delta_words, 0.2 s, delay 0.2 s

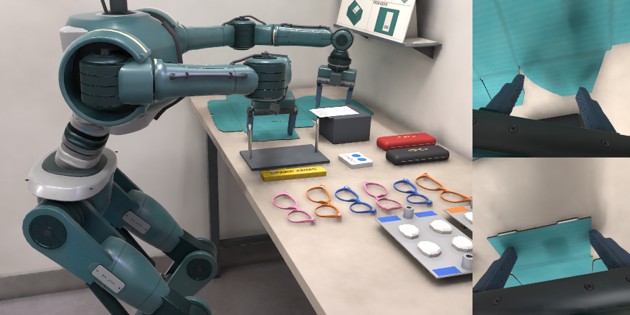R 90 467 1405, -6 95 31, -98 0 -18, 106. L 288 438 1552, -9 100 2, 96 10 -27, 76. Base. Camera 484, 0 36 93, 100 1 0

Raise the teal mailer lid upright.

R left 41 down 10 near 15 tipnear 1 cw 1 open 1 L right 0 tipaway 0
